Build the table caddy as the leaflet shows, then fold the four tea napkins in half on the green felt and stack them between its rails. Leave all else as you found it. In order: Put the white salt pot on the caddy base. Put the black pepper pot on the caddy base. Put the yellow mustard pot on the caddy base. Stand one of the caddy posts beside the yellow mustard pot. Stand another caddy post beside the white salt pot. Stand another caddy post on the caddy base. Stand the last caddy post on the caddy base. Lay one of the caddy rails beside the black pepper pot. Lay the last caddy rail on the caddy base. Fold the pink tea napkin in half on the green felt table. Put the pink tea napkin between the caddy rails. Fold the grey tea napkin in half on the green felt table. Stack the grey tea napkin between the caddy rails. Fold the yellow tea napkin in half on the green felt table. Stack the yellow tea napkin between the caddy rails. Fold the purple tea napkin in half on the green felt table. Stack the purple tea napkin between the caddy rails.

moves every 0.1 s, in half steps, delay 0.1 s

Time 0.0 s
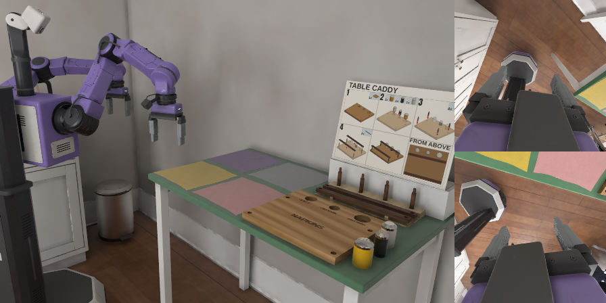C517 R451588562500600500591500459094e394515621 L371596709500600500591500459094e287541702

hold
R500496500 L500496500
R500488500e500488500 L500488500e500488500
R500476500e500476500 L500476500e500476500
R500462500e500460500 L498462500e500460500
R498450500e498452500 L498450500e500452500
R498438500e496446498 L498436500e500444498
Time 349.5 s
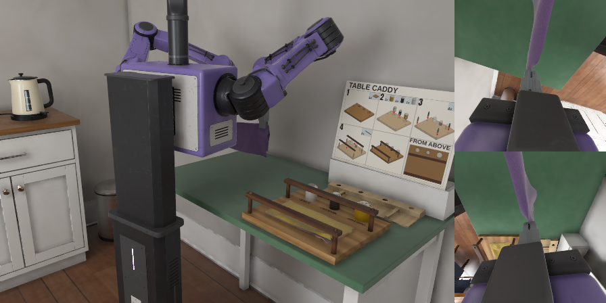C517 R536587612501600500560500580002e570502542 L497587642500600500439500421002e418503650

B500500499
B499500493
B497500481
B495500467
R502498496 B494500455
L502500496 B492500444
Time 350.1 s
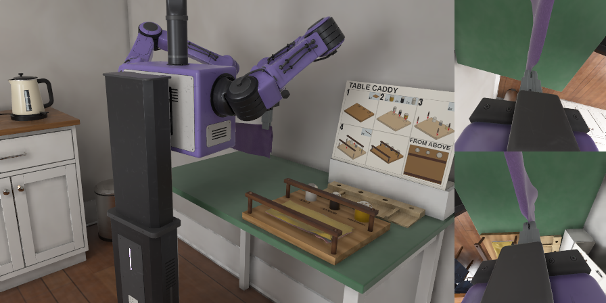C517 R539587606501600499565500576002e570502536 L502587638500600500434500425002e423503651

L502500498 B491501435
R502500498 L502500498 B489501428
B489501423
B488501420
B488501419
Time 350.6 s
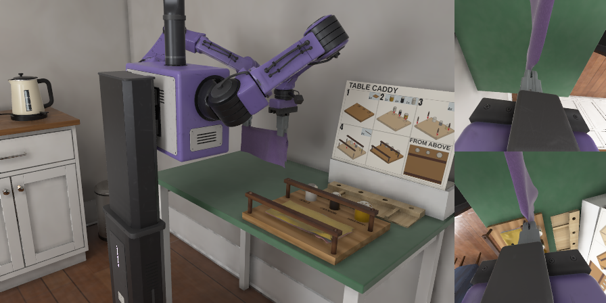C517 R551587579500600499582500557002e563502506 L523587619500600500418500443002e448503652

B488501422
B489501426
B490501432
B492501440
B493501450
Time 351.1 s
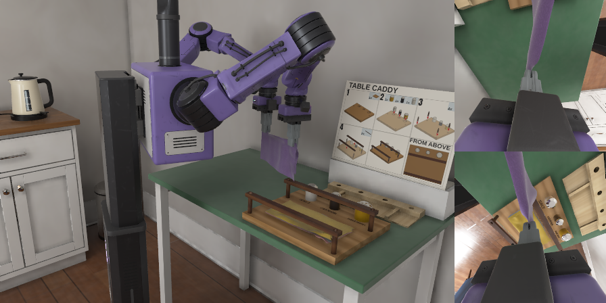C517 R554587548500600499594500533002e546502473 L538587595500600500406500467002e475503646

B494500461
L498500504 B496500474
R498500502 B498500487
R498500504
R500500504
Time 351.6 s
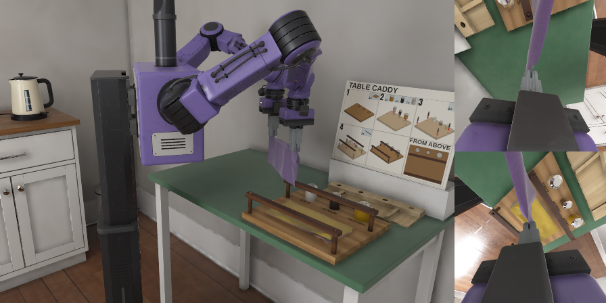C517 R553587536500600499597500523002e535502461 L542587584500600500403500477002e487503641

hold
hold
hold
hold
hold
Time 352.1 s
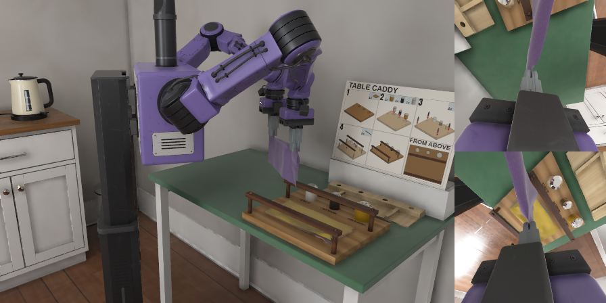C517 R553587537500600499597500523002e535502461 L542587584500600500403500477002e486503641

hold
hold
hold
hold
hold
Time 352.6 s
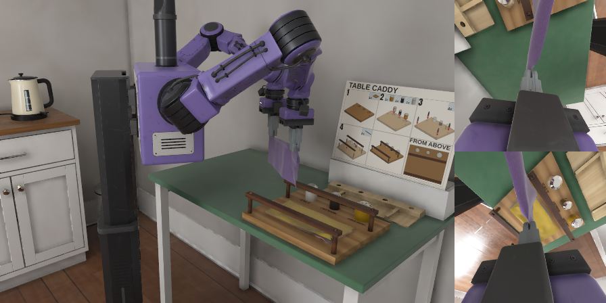C517 R553587537500600499597500523002e535502461 L542587584500600500403500477002e486503641

hold
R510500495500498500500 L506500494500498500500
R521500489500494500500 L511500487500494500500
R539502482500490500500 L521500477500488500500
R553502475502486500500 L530502468500484500500
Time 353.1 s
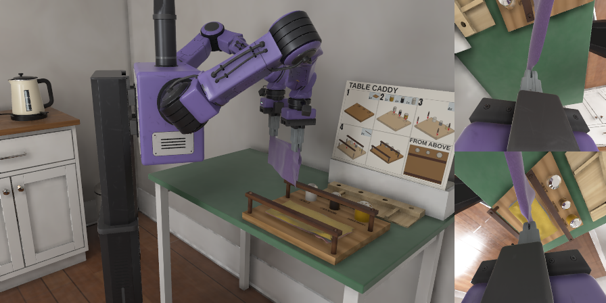C517 R555587536500600499597500526002e536502460 L543587583500600500403500475002e487503640

R569504470502482500500 L538502458500480500500
R580504464500478500500 L545504450500478500500
R588504461500476500500e515538479 L549502445500476498500
R590504459500474500500 L551504443500474498500
R590502461500474498500 L551502443500474498500e541508442
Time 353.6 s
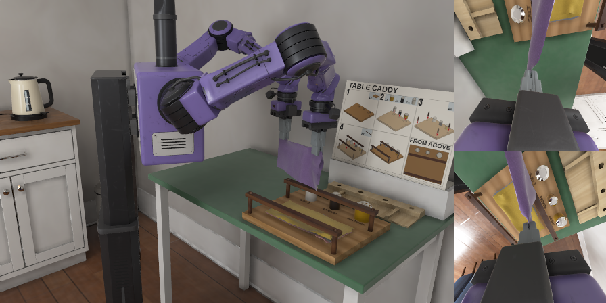C517 R571588529499600500592500540002e538508456 L552588574499600500408500460002e495502629

R590502461500474498500 L551502441498474498500
R592502463500474498500 L553502441498474498500
R590504463500474498500 L553504441498474498500
R580506466500474498500 L547506441500474500500
R566510466500474498500 L537510446500474500500
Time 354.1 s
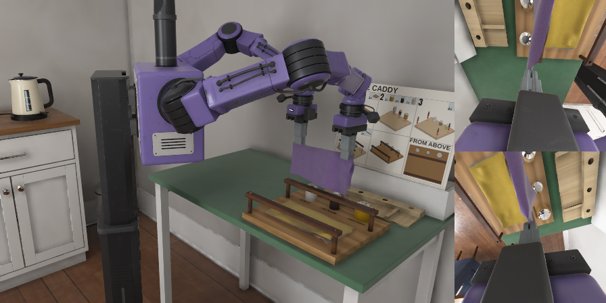C517 R591588521500600500582500557002e541515455 L563588561500600500418500443002e504504615

R546514468500480500500 L524516453500480500500
R526520471 L510520459500488498500
R507526474e501520480 L496526466e513514477
R491530476500498498500 L484530471
R479534477 L477534475
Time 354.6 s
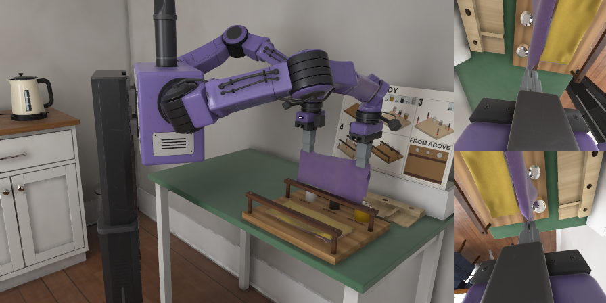C517 R599593515500600500575500566002e543520455 L567592551500600500425500434002e509507604

R475534475 L473534475
R473534475 L473534477
R473534475 L473536477
R473536477 L473536477
R473536477 L473536475
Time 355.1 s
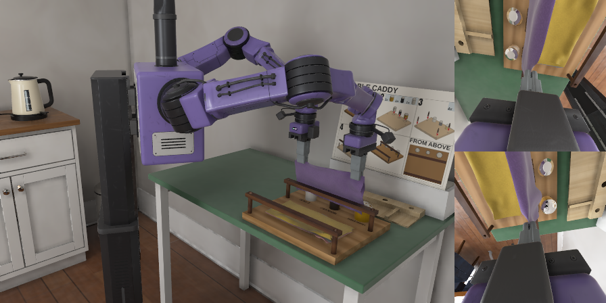C517 R594600509500600500575500566002e541523448 L561600546500600500425500434002e510508602

R473536477 L473536477
R473536475 L473536477
R473536477 L473538477
R475538477e491520474 L475536477e507514486
R475538477 L475538477
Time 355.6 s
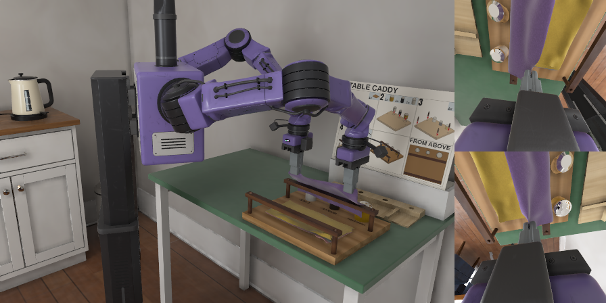C517 R588608504500600500575500566002e539525442 L556608541500600500425500434002e511510598

R475538477 L475536477
R475538477 L475538479
R475538477 L473538477
R475536477 L473536477
R475534477 L473534477
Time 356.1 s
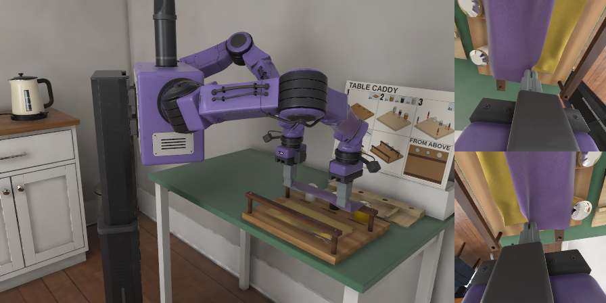C517 R582617499500600500575500566002e537528437 L550617536500600500425500434002e513513594

R475530479 L475530479
R475528479 L475528479
R475526479 L477526479
R477522479 L477524479
R477520479 L477520481e505514490
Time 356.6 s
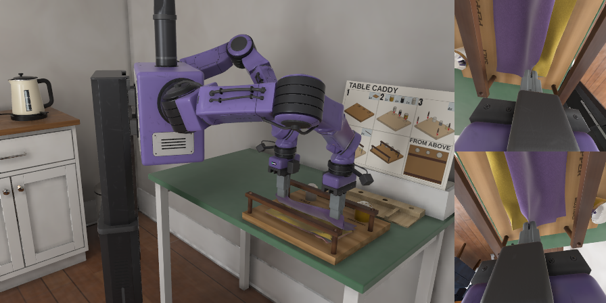C517 R577623495500600500575500566002e535531433 L545623531500600500425500434002e513515588

R477520481e487514481 L477518481e506516496
R479518481 L479518483e508520498
R479516483 L479518483e506518496
R483514485 L481514485e506518498
R485512489 L485510487e506518500
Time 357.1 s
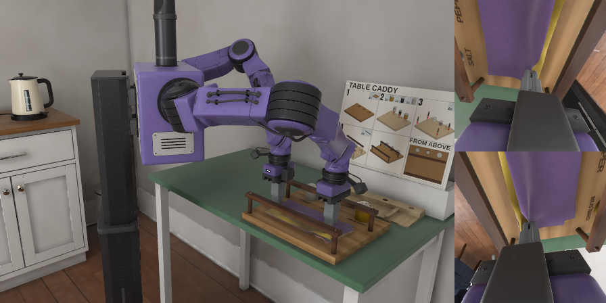C517 R572627490500600500575500566002e532533428 L540627527500600500425500434002e515518586

R489508491 L489508491e504514504
R492506494 L492506494e504512504
R496504496 L496504498
hold
hold
